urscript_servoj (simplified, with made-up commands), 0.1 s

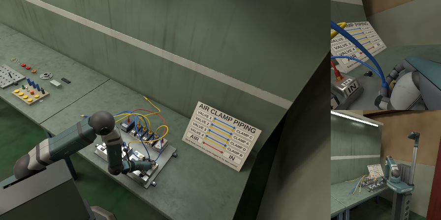R joints 103 56 127 -67 63, -24 -529 67, 38 -71 -59, -85 -52 8, 1, tips 20 34 106, 19 57 108, 7 45 64. Torso joints 700. Base. Camera -568 -117 1156, 54 -48 -70, -60 -80 9
servoj([1.7980, 0.9701, 2.2112, -1.1740, 1.0909])
rq_move(252)
set_thumb([0.020, 0.034, 0.106])
set_index([0.019, 0.057, 0.108])
set_middle([0.007, 0.045, 0.064])
set_torso([0.700])
set_base([0.000, 0.000, 0.0000])

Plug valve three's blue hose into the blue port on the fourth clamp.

servoj([1.7978, 1.0230, 2.1924, -1.2507, 1.0250])
rq_move(255)
set_thumb([0.020, 0.055, 0.093])
set_index([0.023, 0.037, 0.094])
set_middle([0.007, 0.045, 0.063])
